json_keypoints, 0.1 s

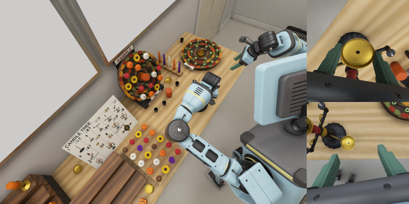R 525 -159 346, 36 22 -91, 50 -87 -1, 70. L 470 93 237, -1 1 -100, 64 76 0, 56. Base. Camera 200 515 1113, 44 -16 -88, -53 -84 -11
{"right": {"points": [482.0, -185.3, 454.7, 503.0, -120.4, 346.2, 547.8, -198.1, 345.6]}, "left": {"points": [470.5, 92.5, 356.7, 494.1, 122.3, 236.7, 445.1, 64.2, 236.7]}, "base": [0.0, 0.0, 0.000]}

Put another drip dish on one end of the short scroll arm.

{"right": {"points": [482.0, -185.4, 454.5, 503.0, -120.6, 346.0, 547.8, -198.3, 345.4]}, "left": {"points": [470.4, 90.6, 355.8, 490.7, 116.4, 235.8, 448.2, 65.8, 235.9]}, "base": [-0.1, 0.0, 0.000]}
